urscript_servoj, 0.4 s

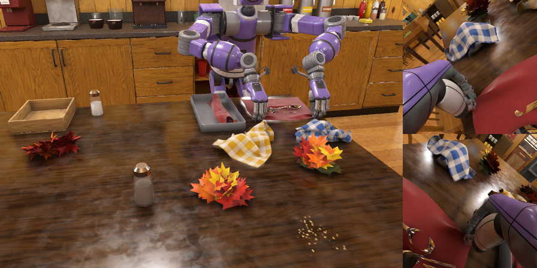R joints 116 33 -96 89 48 -60 67, 644 -98 764, 1 0 -100, 100 5 1, 0, tips 15 43 122, 21 57 124, 4 56 124, -12 54 122. L joints 127 35 -112 87 55 -48 69, 658 135 764, 2 0 -100, -100 5 -2, 0, tips 16 -45 122, 21 -57 125, 4 -57 124, -13 -54 122. Torso joints 293. Base. Camera 1755 -535 1258, -88 16 -44, 18 98 0
servoj([2.0268, 0.5845, -1.6756, 1.5608, 0.8345, -1.0429, 1.1668]) # right
rq_move(255) # right
set_thumb([0.015, 0.043, 0.122]) # right
set_index([0.021, 0.057, 0.124]) # right
set_middle([0.004, 0.056, 0.124]) # right
set_ring([-0.012, 0.054, 0.122]) # right
servoj([2.2132, 0.6050, -1.9566, 1.5119, 0.9681, -0.8425, 1.1964]) # left
rq_move(255) # left
set_thumb([0.016, -0.045, 0.122]) # left
set_index([0.021, -0.057, 0.125]) # left
set_middle([0.004, -0.057, 0.124]) # left
set_ring([-0.013, -0.054, 0.122]) # left
set_torso([0.293])
set_base([0.000, 0.000, 0.0000])

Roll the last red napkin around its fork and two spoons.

servoj([2.0296, 0.5897, -1.6744, 1.5713, 0.8399, -1.0521, 1.1640]) # right
set_thumb([0.017, 0.057, 0.116]) # right
set_index([0.020, 0.048, 0.121]) # right
set_middle([0.005, 0.053, 0.123]) # right
set_ring([-0.012, 0.053, 0.122]) # right
servoj([2.2167, 0.6114, -1.9571, 1.5268, 0.9724, -0.8535, 1.1947]) # left
set_thumb([0.017, -0.057, 0.116]) # left
set_index([0.021, -0.046, 0.121]) # left
set_middle([0.004, -0.053, 0.123]) # left
set_ring([-0.013, -0.053, 0.122]) # left
set_base([0.000, 0.000, -0.0001])
